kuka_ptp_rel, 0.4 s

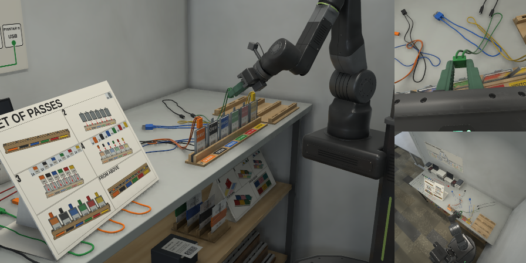R joints -79 21 125 -81 45 140, 298 348 1060, 75 16 -64, 15 -99 -8, 20. Torso joints 493. Base. Camera -723 1481 1413, 69 -65 -31, -69 -73 0

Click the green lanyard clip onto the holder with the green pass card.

PTP_REL {A1 -1.38, A2 1.52, A3 2.91, A4 -5.88, A5 -1.31, A6 0.43}
GRIP(0.2)
